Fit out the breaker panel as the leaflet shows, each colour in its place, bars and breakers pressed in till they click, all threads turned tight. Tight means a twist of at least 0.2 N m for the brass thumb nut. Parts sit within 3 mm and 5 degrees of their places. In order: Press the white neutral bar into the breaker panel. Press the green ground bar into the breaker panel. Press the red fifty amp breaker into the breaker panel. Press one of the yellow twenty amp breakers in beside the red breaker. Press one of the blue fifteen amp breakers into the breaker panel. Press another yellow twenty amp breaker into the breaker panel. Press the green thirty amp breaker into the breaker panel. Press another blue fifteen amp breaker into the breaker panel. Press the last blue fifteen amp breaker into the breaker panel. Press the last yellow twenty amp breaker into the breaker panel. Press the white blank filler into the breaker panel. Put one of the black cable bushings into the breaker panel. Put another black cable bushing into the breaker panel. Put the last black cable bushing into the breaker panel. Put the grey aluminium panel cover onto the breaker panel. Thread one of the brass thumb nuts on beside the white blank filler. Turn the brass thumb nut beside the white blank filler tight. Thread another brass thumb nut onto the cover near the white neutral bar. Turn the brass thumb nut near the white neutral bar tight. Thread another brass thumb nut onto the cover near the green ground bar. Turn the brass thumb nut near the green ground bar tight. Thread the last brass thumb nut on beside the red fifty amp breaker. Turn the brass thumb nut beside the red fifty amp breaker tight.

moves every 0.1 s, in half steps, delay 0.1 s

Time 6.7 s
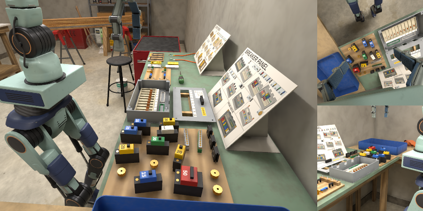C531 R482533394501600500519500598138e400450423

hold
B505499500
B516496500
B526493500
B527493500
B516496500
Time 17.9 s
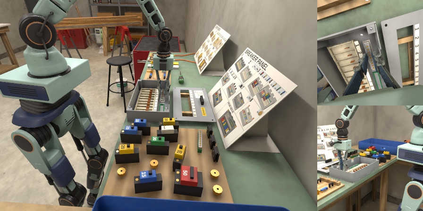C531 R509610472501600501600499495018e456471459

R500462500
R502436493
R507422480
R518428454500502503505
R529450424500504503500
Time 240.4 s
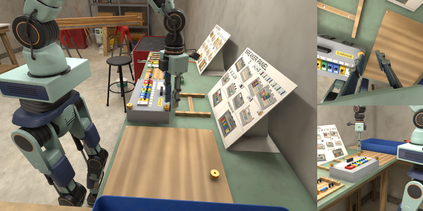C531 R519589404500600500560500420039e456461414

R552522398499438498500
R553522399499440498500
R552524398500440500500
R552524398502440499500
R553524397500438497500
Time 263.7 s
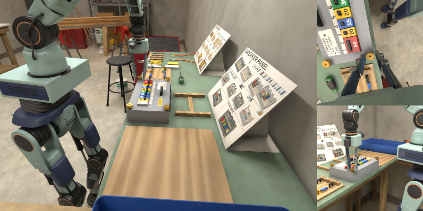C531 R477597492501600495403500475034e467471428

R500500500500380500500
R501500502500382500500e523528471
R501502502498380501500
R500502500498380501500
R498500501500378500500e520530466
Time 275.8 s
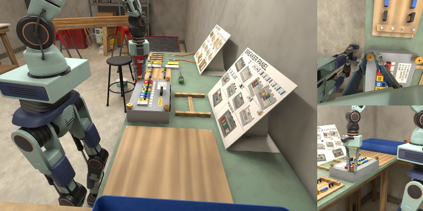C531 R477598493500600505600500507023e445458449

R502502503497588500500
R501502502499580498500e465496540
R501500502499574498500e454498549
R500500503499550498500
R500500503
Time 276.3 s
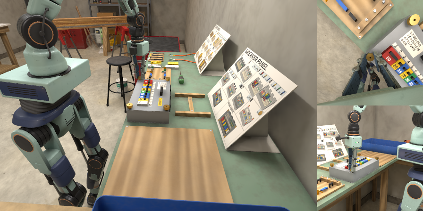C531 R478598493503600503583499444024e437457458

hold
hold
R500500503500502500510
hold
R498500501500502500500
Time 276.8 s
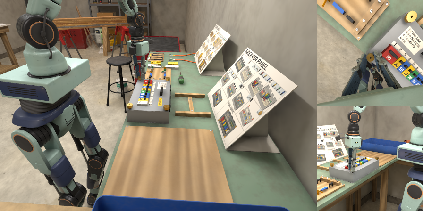C531 R478598493503600503582499442034e437457458

R499502498
R499494498500486500500e493496500
R499480498499458498500
R500466500499452498540
R502458499500472500540
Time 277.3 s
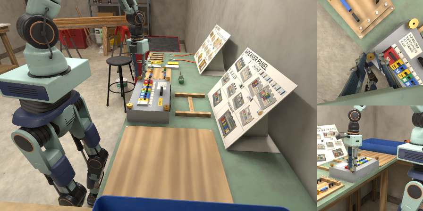C531 R477594493504600504592498462034e435455456

R500446500500484500540
R500430500500480500540
R500420500497472500540
R500418500497470500540
R501428502500474500540
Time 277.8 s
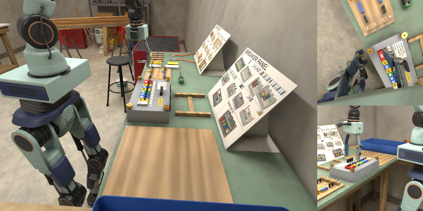C531 R477576493503600504598497483096e426448446

R500444500500480500540
R500468500498488501528
R501486502
hold
hold
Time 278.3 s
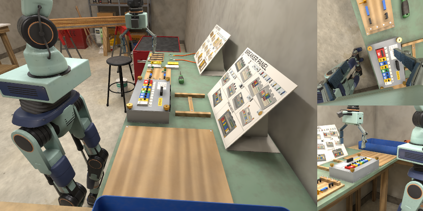C531 R477567493503600504600498493138e423446443

hold
hold
hold
hold
hold
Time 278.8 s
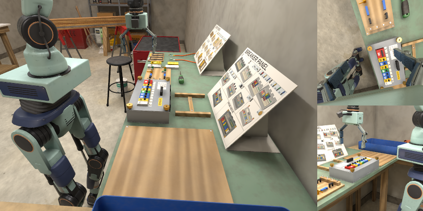C531 R477567493503600504600498493138e423446443

hold
hold
hold
hold
hold
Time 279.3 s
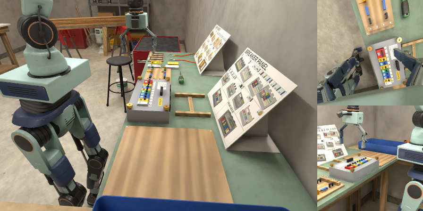C531 R477567493503600504600498493138e423446443

done
